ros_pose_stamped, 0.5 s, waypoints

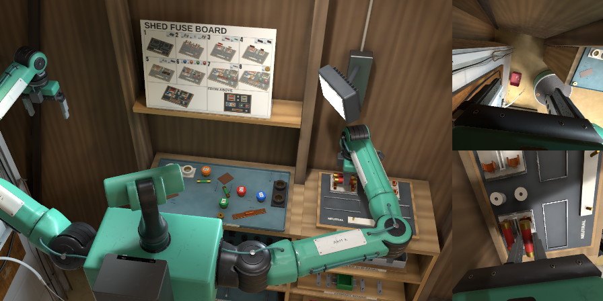R 579 -532 78, 0 0 -100, -100 2 0, 19. L 500 476 342, 0 0 -100, 0 -100 0, 110. Base. Camera -673 -312 1387, 71 12 -69, 15 -99 -2
right_pose: {position: {x: 0.5787, y: -0.5322, z: 0.0785}, orientation: {x: -0.701, y: 0.713, z: 0.001, w: 0.002}}
right_gripper: {position: 0.0190}
left_pose: {position: {x: 0.4995, y: 0.4764, z: 0.3420}, orientation: {x: 1.000, y: 0.000, z: -0.001, w: 0.000}}
left_gripper: {position: 0.1100}
base: {forward: 0.0000, left: 0.0000, turn_left: 0.000}

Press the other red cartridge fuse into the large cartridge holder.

right_pose: {position: {x: 0.5785, y: -0.5298, z: 0.0779}, orientation: {x: -0.701, y: 0.713, z: 0.000, w: 0.002}}
right_gripper: {position: 0.0000}
left_pose: {position: {x: 0.4992, y: 0.4766, z: 0.3420}, orientation: {x: 1.000, y: 0.000, z: -0.001, w: 0.000}}
base: {forward: 0.0000, left: 0.0001, turn_left: 0.000}
